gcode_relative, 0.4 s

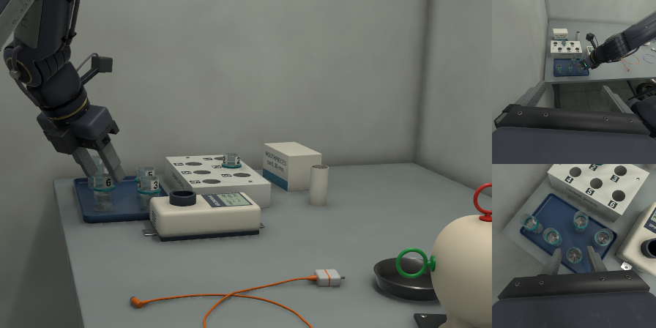R 489 -202 66, 53 -12 -84, -21 -98 0, 50. L 399 60 282, 39 -73 -57, -87 -48 3, 110. Camera -445 -788 343, 91 34 -23, 36 -93 3

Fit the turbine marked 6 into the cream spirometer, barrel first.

T1 G91 G1 X0.2 Y0.1 Z-10.7 A0.0 B0.0 C0.0 S46.6
